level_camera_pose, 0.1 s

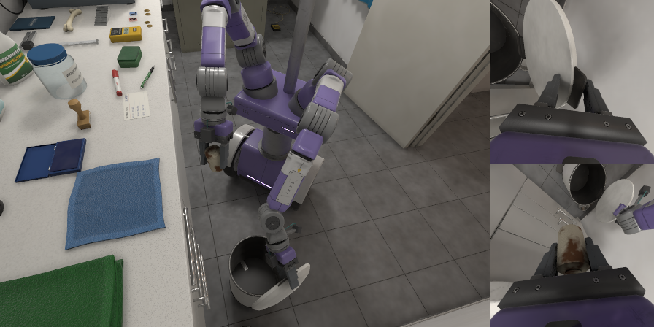R -70 575 441, -1 92 -40, 93 -14 -34, 49. L 164 840 184, 31 76 -58, 42 -65 -63, 46. Camera 1434, 3 80 60, 100 -3 0
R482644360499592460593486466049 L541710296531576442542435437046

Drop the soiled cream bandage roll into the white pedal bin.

R486656356501590457594484470037
